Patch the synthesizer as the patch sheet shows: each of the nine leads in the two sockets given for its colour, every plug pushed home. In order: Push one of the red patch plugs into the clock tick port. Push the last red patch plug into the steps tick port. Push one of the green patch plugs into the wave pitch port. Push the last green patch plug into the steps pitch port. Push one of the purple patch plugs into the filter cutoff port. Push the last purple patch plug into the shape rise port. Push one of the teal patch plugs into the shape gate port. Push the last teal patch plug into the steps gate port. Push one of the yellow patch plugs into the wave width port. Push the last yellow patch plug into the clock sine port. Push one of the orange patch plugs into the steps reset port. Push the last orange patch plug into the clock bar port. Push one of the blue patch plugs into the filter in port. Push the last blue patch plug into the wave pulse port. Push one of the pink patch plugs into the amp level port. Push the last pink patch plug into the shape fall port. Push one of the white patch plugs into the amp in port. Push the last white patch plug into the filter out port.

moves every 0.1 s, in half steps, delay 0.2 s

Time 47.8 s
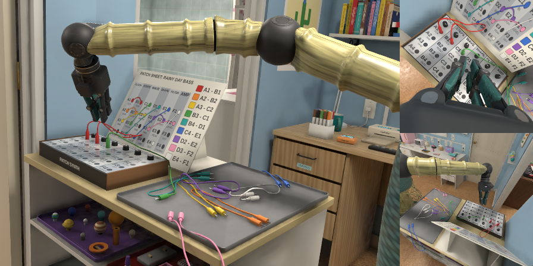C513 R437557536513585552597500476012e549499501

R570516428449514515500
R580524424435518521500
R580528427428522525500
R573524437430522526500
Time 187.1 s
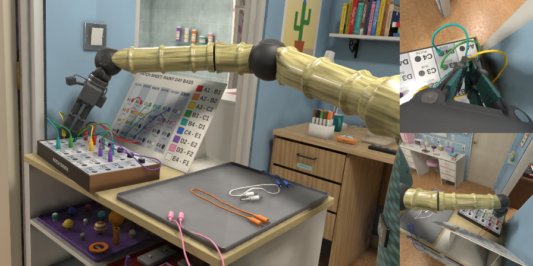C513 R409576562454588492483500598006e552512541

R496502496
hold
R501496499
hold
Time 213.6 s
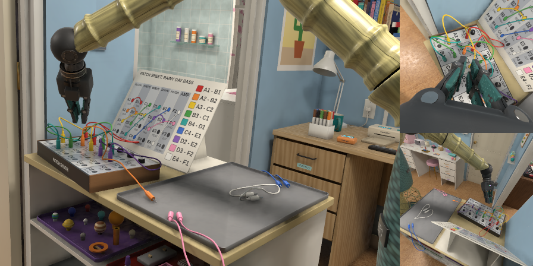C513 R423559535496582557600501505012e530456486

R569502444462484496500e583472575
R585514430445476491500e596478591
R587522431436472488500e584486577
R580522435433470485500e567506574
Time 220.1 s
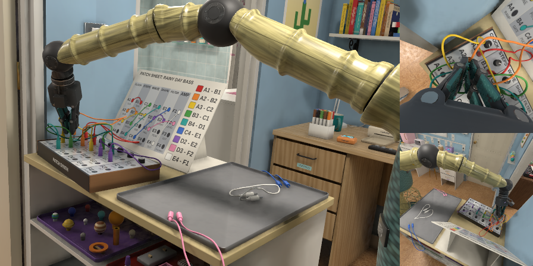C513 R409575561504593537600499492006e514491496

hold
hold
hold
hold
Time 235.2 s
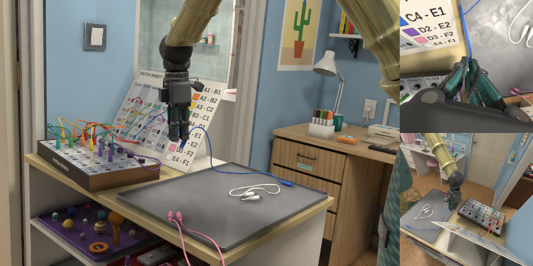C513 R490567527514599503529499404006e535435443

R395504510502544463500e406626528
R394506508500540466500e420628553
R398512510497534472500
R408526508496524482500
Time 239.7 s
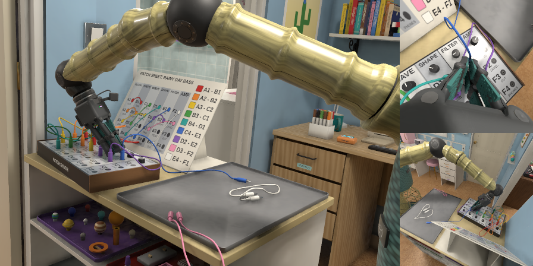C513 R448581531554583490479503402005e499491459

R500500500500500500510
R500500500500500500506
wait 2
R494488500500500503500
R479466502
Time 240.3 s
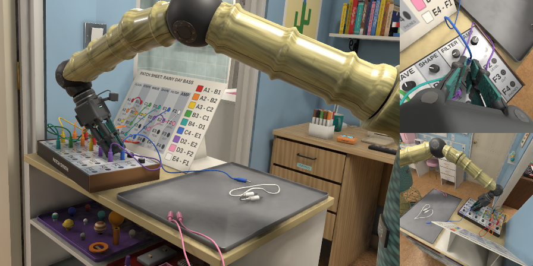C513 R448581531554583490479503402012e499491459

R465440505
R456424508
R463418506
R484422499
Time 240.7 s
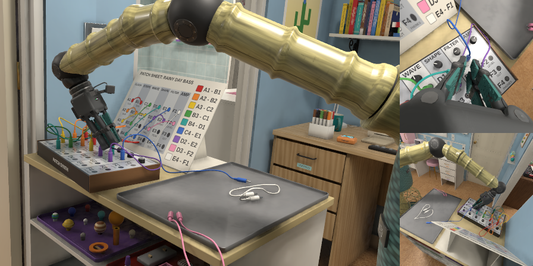C513 R444574531553584491479502402012e500491461

R501440493
R506470494
R501494499
hold
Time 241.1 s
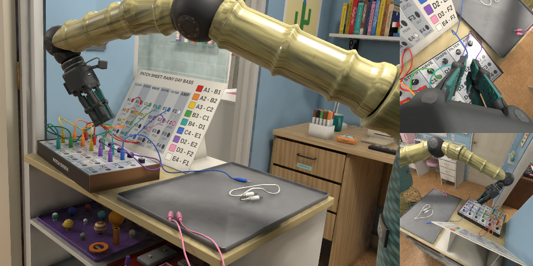C513 R439558532553584491479502402012e502488463

hold
R521492496500488506510
R544488492502474513500
R561486487502462521500
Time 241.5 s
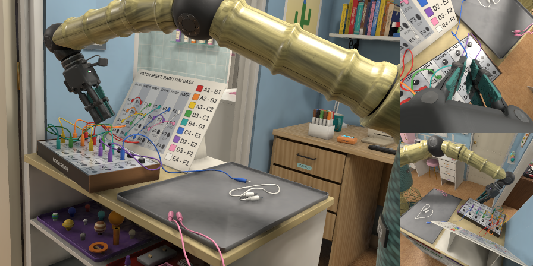C513 R440558532553584490479502402012e502488463

R572494484500450525500
R575500486499442527500
R575504486496438530500
R573504488490438530500
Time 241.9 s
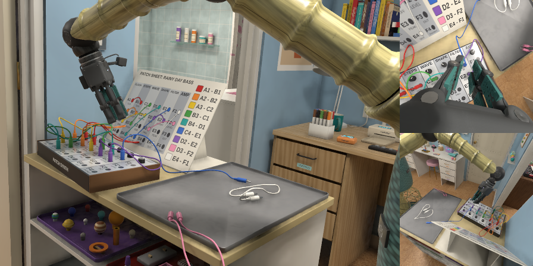C513 R451556530542591503505501400022e509467448

R573504488488436527500
R572506492485434527500
R572506492481434526500
R571504493475436523500
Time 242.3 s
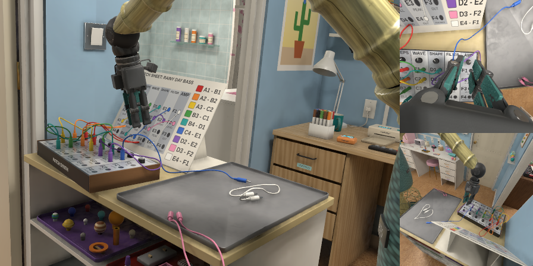C513 R467558527518598511550501413022e527443443

R569504495473436519500e614450612
R566506498472436514500e589474595
R562506499472438512500e583490604
R561506504470440507500
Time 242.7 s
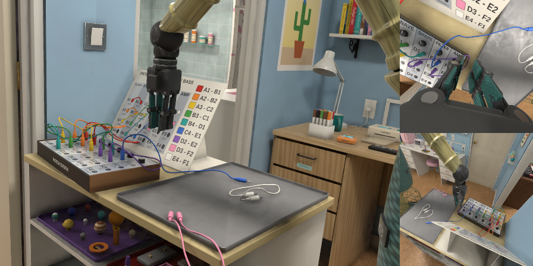C513 R483560525497600498585501447022e553427463

R562508508469440503500
R562510508469438500500
R559508508469436498500
R561508509467436493500
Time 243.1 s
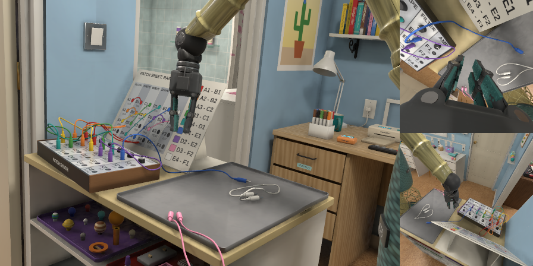C513 R496561525497597475600501490022e571426486

R565512511466432486500
R562514513469432483500
R560514511471432481500
R561514509476434476500
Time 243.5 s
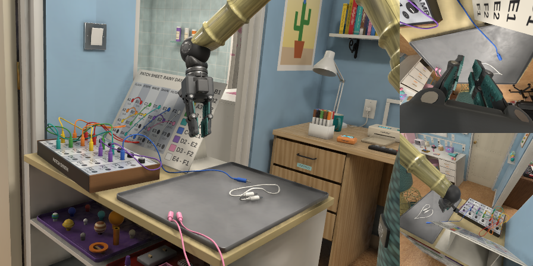C513 R509563527517588456592501538022e579435506

R559516508478436473500e456538519
R559522508481436471500e449536509
R559532508485434469500e438532498
R552546504488438469500
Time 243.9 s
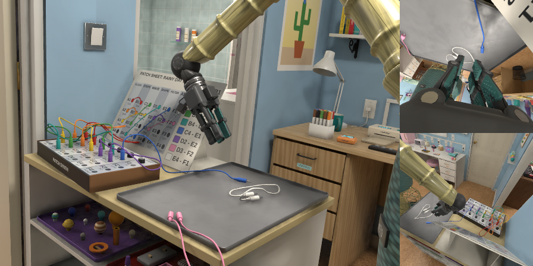C513 R522567529551574457564501577022e574444514

R541562501493444470500
R530562501497458477500
R516550501500476489500
R507528501501492496500
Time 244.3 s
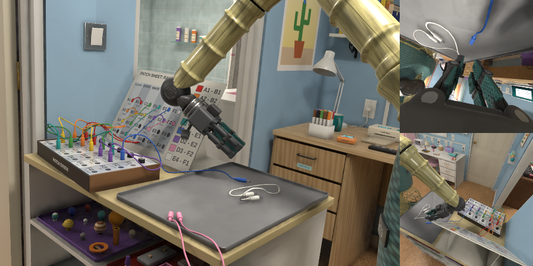C513 R533576530579557480524501597022e560451513

R503510500501498499500
hold
hold
R501502499500500500496
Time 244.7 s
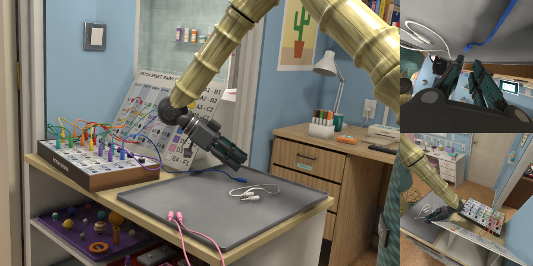C513 R536583530584553488513501599022e553456512

R501514493e497510506
R501528490500498500500e490516507
R501528493e487516504
R500522497e489512503
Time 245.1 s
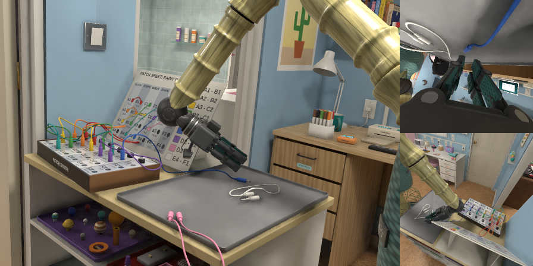C513 R536585530584553488513501599018e553456512

R500516497e492510503
R500514497e494510503
R499510499e497508503
R500506500e499504501
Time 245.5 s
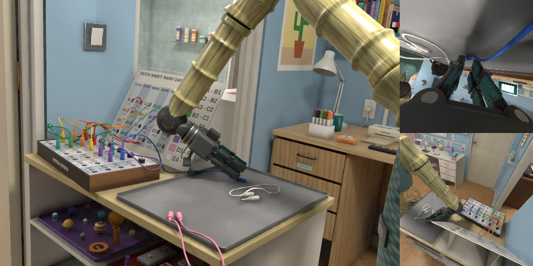C513 R536590529584553489512501599018e550459513

Re499500501
R501500499500500500491
R501500499500500500491
R501500499500500500491
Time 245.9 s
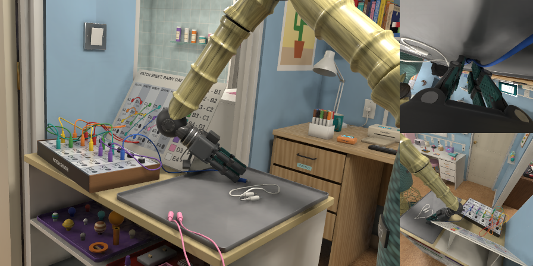C513 R536591529584553489512501599018e550461514

R501500499500500500492
hold
hold
hold
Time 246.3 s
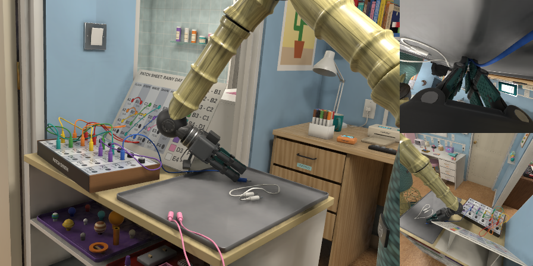C513 R536592529584553489512501599007e550460514

hold
R500474500501502501500
R499446499501506504500
R496412499503514511500e568440494
R493388499504524518500e595426495
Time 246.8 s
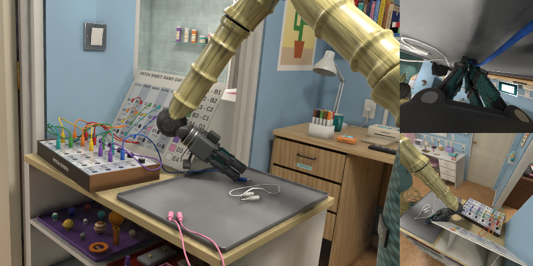C513 R536590529584553489513500599006e551459513

R482380499506536525500e606422489
R466384498510542530500e599432485
R442398496515548531500
R421416495517552534500
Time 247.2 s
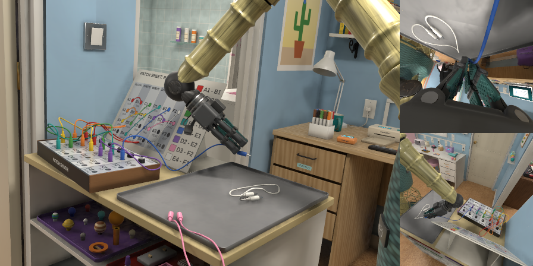C513 R534568529573564478529500596006e569444511

R401450496522556535500
R388476494527558535500
R380494492533558532500e484476456
R375502490537560531500
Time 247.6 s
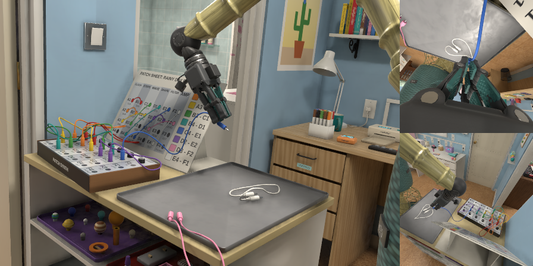C513 R518551528544583465563499578006e581434505

R373508490541560526500
R370510490544560521500
R368510492545560516500e400492385
R370512493547558512500e403508405
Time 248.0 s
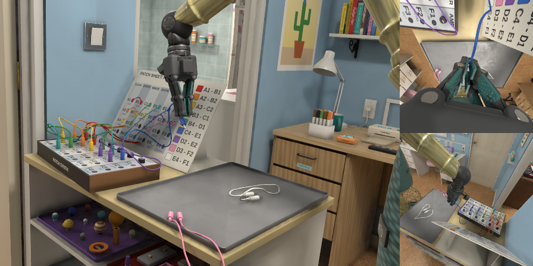C513 R492551527512597477590499544006e573429492

R367512496547556507500e399528423
R366514497545554502500e387548429
R361516499542554497500e365574410
R363516500540550494500e349600397
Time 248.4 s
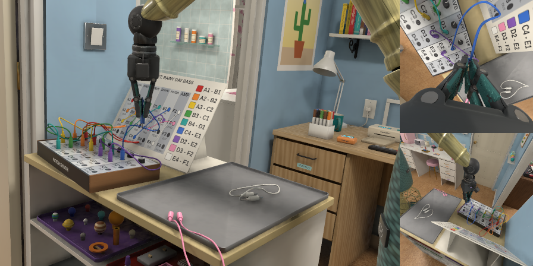C513 R464552526502600508600498501006e552430472

R370518499535542493500e363614425
R381522501531536491500e389620476
R397532505525532491500e402626500
R411548505520526491500e415630512
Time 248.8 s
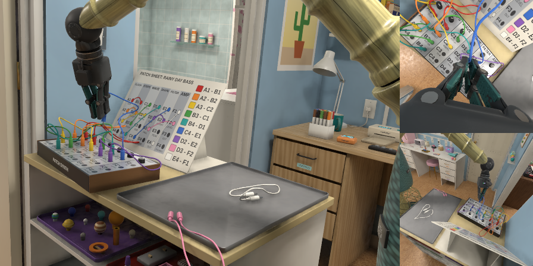C513 R436554527514593533593499464006e523450456

R421558501517520491500e427636524
R441566501511514494500e445620522
R463574503506506497500
R483562503
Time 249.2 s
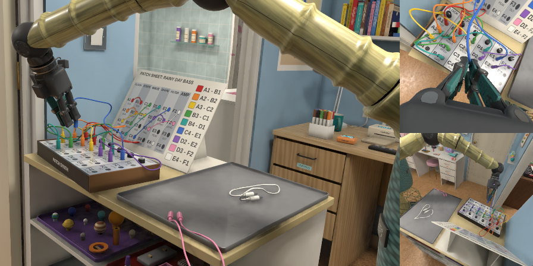C513 R415562528528586542584499446006e505477458

R493542499503500500500
R499518499
hold
R501500499
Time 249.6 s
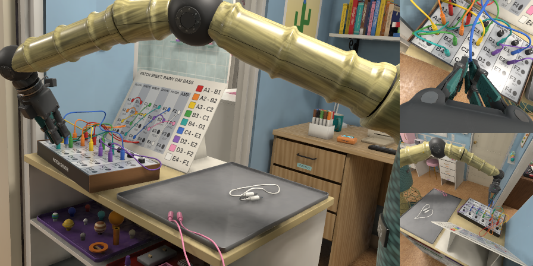C513 R410574528531585544582500443006e499491460

hold
hold
hold
R500502500
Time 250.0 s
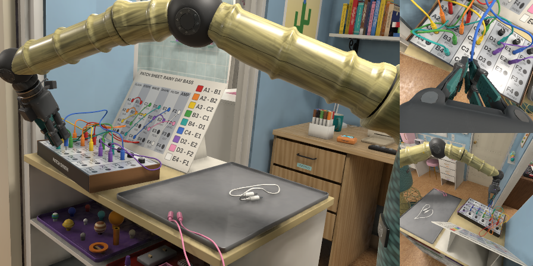C513 R410575528531584544582500443006e499491460

R500506500497500500500
R503510500
R503512500497500500500
R500510500
R500510500
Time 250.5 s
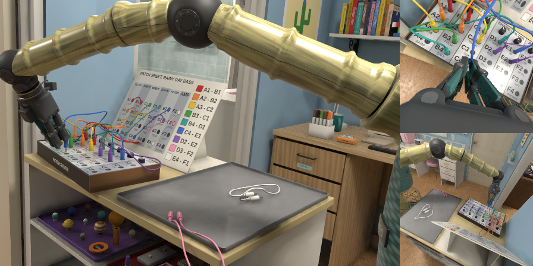C513 R410576528531585543582499443006e499492461

R500512500
R501512499
R500514500
R500518500
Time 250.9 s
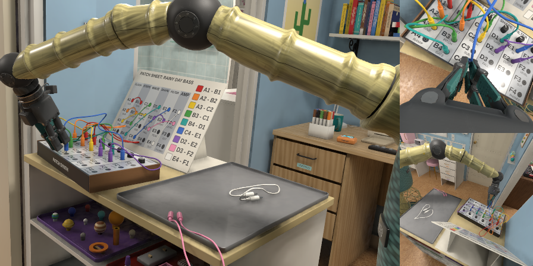C513 R410578528531585543582499443006e499493461

R500518500
R500520500
R501524501
R501528501
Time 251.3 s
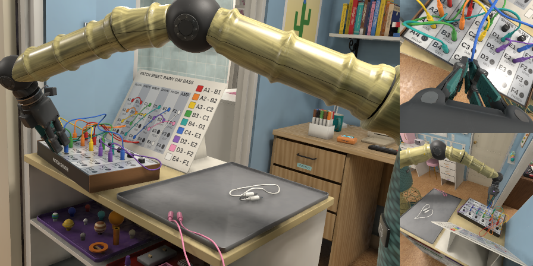C513 R410580528531585543582499443006e498494461

R501528501
R500530500
R500534500
R500540500
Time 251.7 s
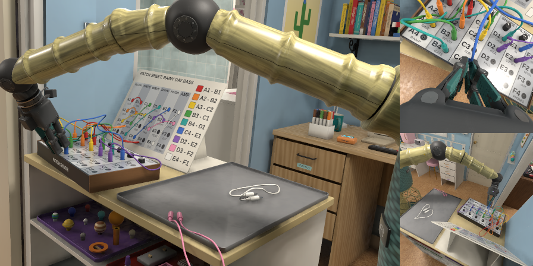C513 R410581528531584544582500443006e498495460

R499504501497500500500
hold
hold
hold
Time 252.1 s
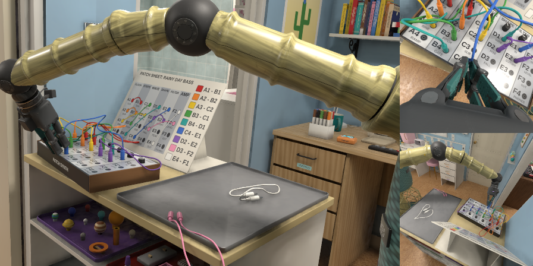C513 R410581528532584545582499443006e498496460

hold
hold
R500500500500500500500
hold
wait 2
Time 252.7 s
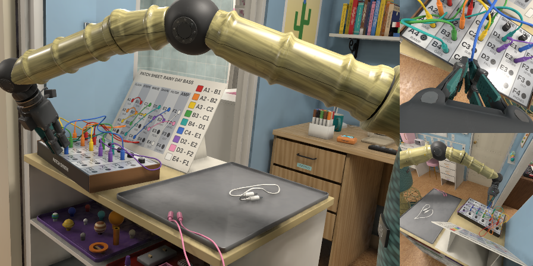C513 R410581528532584544582499443006e498495460

R500500500500500500510
R500500500500500500506
hold
hold
R497494494
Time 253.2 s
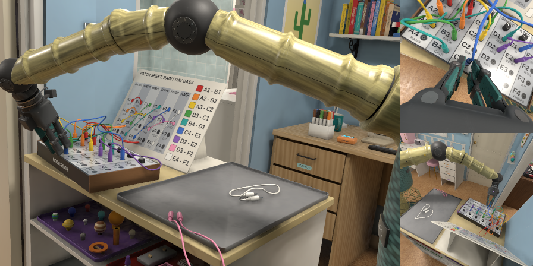C513 R410581528532584543582499443012e498495460

R490474485497500500500
R484452473
R481430465499500501500
R484420462
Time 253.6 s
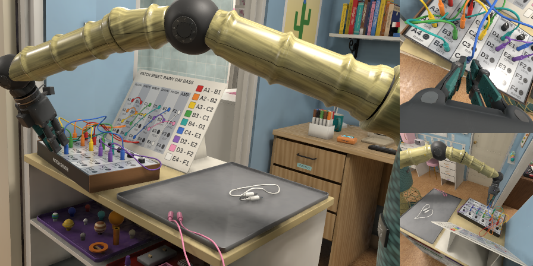C513 R409577526532585542582498443012e498495460

R498422470
R511442480
R511470491
hold
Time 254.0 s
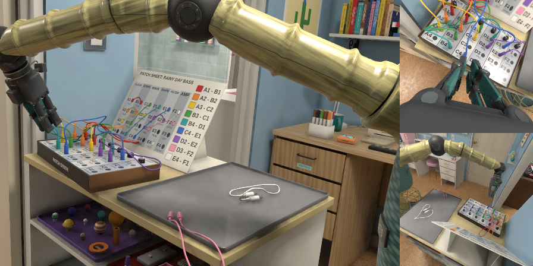C513 R407562519531585542582499443012e499489456

hold
R500500500
R506496494499496501510
R521492481494486503500
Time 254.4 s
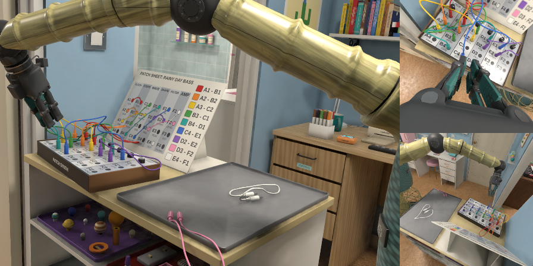C513 R408560519531585542582498443012e501485455

R541488470492474506500
R560490458486460509500e572366481
R569496452480452509500e585368499
R570502454476446507500e592382523
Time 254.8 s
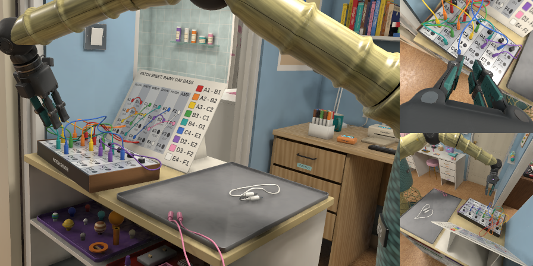C513 R414559514523588542589499455022e506473451

R570508454473438505500e598398551
R572506455470436502500e597418581
R567506462469436498500e592444604
R563508470470434493500e583468618
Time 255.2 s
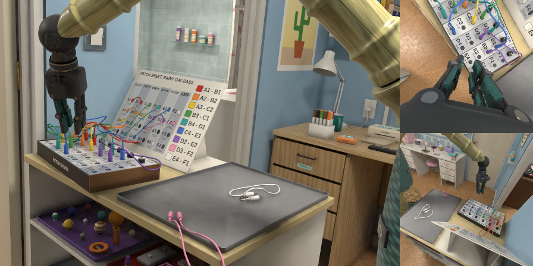C513 R429560504502595531600499497022e525447455

R559510474470434490500e575490624
R558508475472434486500e564510624
R556508477472432483500
R553510480474430481500
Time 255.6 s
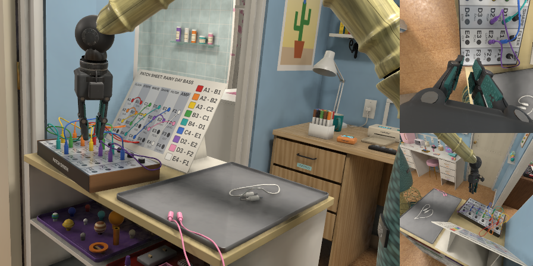C513 R442561496496599510589499545022e543439477

R551510482478430476500
R546510481481432473500
R544510481486434472500e489542545
R538510484488436472500
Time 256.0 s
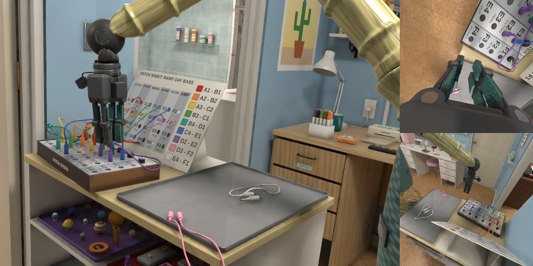C513 R454563491510599495555499584022e552444497

R537510485493436470500
R537512480497436469500
R535512476500434469500e460518478
R536512474504432467500e459512468
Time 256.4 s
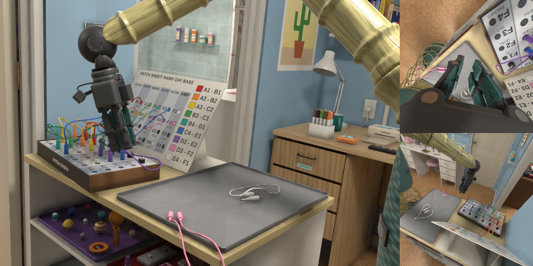C513 R462565487532595498509499600022e549451503

R536512474508430469500e457504455
R534512468512430470500e461494445
R535512464517430472500e464490437
R538514464519434474500e469484431
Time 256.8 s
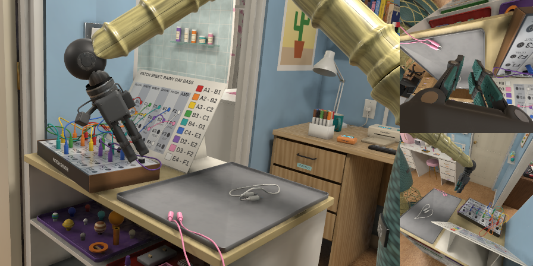C513 R470567482547586522458500591022e541452496

R539514463521434479500e476478427
R542514457522434483500e481474422
R545514451525434486500e485472415
R550518448527432487500e486472405
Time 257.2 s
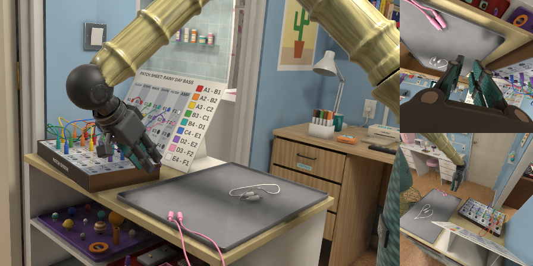C513 R478570474541572556419500559022e535449482

R556524446528432491500e485476398
R560532444527436495500e479486393
R559542446524444498500e470502393
R546544458517460500500
